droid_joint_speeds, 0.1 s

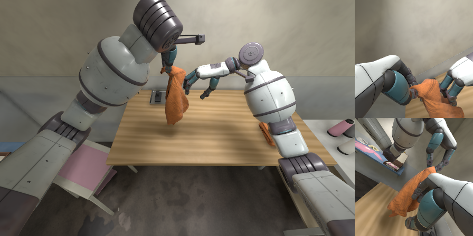R joints 62 27 -20 98 90 -87 -45, 701 -84 278, 3 37 -93, 6 93 37, 56, tips 21 20 154, 30 96 155, 6 97 155. L joints 80 22 -44 121 20 -112 55, 710 35 399, 24 2 -97, -97 -10 -24, 1, tips 19 -49 151, 29 -71 154, 6 -71 154. Torso joints 489. Base. Head 0 48. Camera 189 0 672, 67 0 -74, 0 -100 0

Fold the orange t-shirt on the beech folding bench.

[0.00, 0.00, 0.00, 0.00, 0.00, 0.00, 0.00, 0.53, 0.000, 0.000, 0.000, 0.000, 0.000, 0.000, 0.000, 0.000, 0.000, 0.00, 0.00, 0.00, 0.00, 0.00, 0.00, 0.00, 1.00, 0.000, 0.000, 0.000, 0.000, 0.000, 0.000, 0.000, 0.000, 0.000, 0.000, 0.000, 0.000, 0.00, 0.00, 0.00]
